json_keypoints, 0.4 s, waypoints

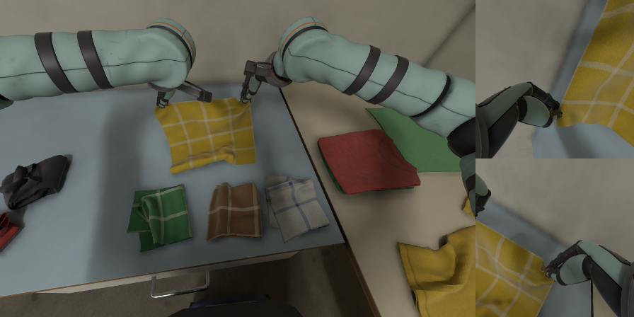R 627 -69 254, -2 34 -94, 100 7 0, 0, tips 14 40 103, 18 45 106, 3 39 103. L 617 135 253, -3 41 -91, -100 -6 0, 0, tips 12 -42 102, 18 -45 105, 5 -46 106. Base. Head -5 38. Camera 227 -8 568, 57 -7 -82, -8 -100 2
{"right": {"points": [629.9, -109.3, 366.7, 617.0, -69.4, 253.8, 637.0, -68.1, 253.8], "thumb": [13.9, 39.8, 103.1], "index": [18.2, 44.8, 105.9], "middle": [3.0, 38.8, 103.0]}, "left": {"points": [620.5, 86.6, 362.7, 607.1, 134.6, 253.1, 627.1, 135.8, 253.0], "thumb": [12.2, -42.2, 101.6], "index": [18.3, -44.8, 105.2], "middle": [5.2, -45.9, 105.5]}, "base": [0.0, 0.0, 0.000], "head": [-0.087, 0.664]}

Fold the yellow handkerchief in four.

{"right": {"points": [644.5, -108.9, 346.3, 632.1, -69.1, 233.4, 652.1, -67.8, 233.4], "thumb": [17.3, 66.2, 86.9], "index": [15.4, 21.4, 93.2], "middle": [4.1, 33.5, 99.4]}, "left": {"points": [634.1, 87.0, 342.4, 621.2, 135.0, 232.7, 641.2, 136.2, 232.7], "thumb": [16.7, -64.5, 87.7], "index": [15.8, -24.1, 94.0], "middle": [4.1, -35.9, 99.3]}, "base": [-0.1, -0.1, 0.000]}
